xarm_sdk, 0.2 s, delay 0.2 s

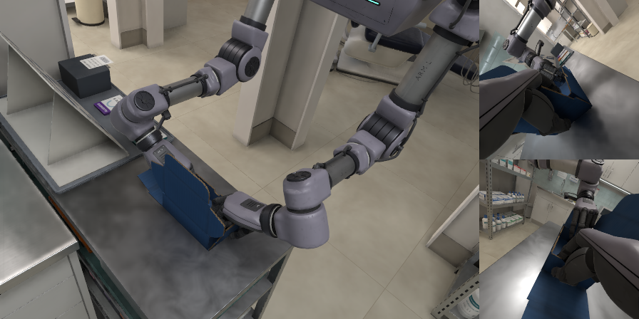R 418 -80 25, -25 21 -95, -1 97 22, 0, tips 16 41 123, 21 53 125, 5 54 125, -12 43 55, -28 40 51. L 431 76 41, 22 -31 -93, 1 95 -31, 39, tips 15 -19 125, 23 -73 125, 5 -73 125, -11 -40 66, -27 -38 60. Base. Camera 815 372 697, -58 -45 -68, -71 69 15
right.set_servo_cartesian([417.6, -79.7, 25.1, 166.7, -13.8, -175.9])
right.set_gripper_position(0)
right.move_thumb(16.0, 40.5, 123.4)
right.move_index(20.9, 53.0, 125.4)
right.move_middle(5.0, 53.9, 125.3)
right.move_ring(-11.8, 43.3, 55.4)
right.move_little(-27.7, 40.1, 50.6)
left.set_servo_cartesian([430.8, 75.7, 40.9, -161.3, 12.4, -176.6])
left.set_gripper_position(343)
left.move_thumb(15.0, -19.3, 124.6)
left.move_index(22.8, -73.1, 125.5)
left.move_middle(5.0, -73.1, 125.3)
left.move_ring(-11.3, -40.0, 66.4)
left.move_little(-27.1, -38.0, 59.5)
base.move(0.0, 0.0, 0.0)

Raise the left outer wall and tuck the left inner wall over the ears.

right.set_servo_cartesian([413.1, -79.1, 16.7, 166.6, -15.0, -175.9])
right.move_thumb(17.5, 52.4, 118.9)
right.move_index(20.0, 44.2, 122.9)
right.move_middle(5.0, 46.8, 121.3)
right.move_ring(-11.7, 43.3, 55.3)
right.move_little(-27.5, 40.2, 50.8)
left.set_servo_cartesian([427.2, 81.2, 29.0, -170.3, 10.2, -176.4])
left.set_gripper_position(321)
left.move_thumb(15.0, -22.4, 124.6)
left.move_index(22.8, -73.2, 125.4)
left.move_ring(-11.3, -39.7, 65.7)
left.move_little(-27.4, -37.8, 59.7)
